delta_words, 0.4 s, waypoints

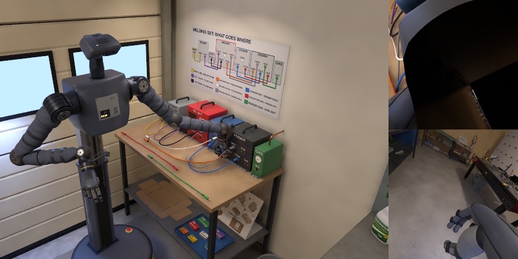R -421 954 1191, 19 98 -3, 29 -9 -95, 23, tips 15 28 124, 24 66 126, 6 66 125, -10 41 66, -22 39 60. L 225 1070 1802, 38 90 -21, 65 -42 -64, 14, tips 14 -31 124, 23 -59 125, 7 -61 125, -10 -43 56, -22 -42 51. Base. Camera 1938, 1 44 90, 100 -3 0

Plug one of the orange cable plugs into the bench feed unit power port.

R left 1 open 1t500500500i500500500m500500500r500500499l500500500 L right 7 up 2 away 8 close 14t505485495i499508498m499507497r500500500l500500500 B500500500
